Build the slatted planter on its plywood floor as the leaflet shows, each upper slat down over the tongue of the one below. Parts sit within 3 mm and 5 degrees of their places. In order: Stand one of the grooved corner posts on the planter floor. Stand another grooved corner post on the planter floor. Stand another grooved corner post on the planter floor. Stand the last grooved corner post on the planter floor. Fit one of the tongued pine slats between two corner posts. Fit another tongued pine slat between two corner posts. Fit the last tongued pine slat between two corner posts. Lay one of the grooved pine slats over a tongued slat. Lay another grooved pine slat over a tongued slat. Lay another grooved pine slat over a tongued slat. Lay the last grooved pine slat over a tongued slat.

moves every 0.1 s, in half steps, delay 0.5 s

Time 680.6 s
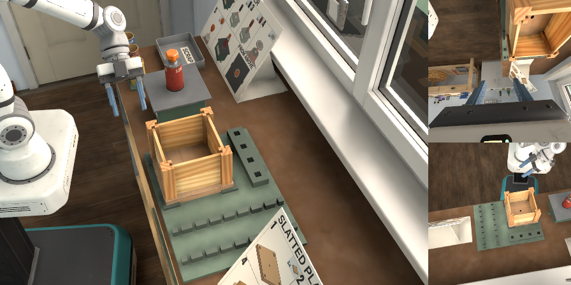C548 R443714469523567430595500531060e364621472

done
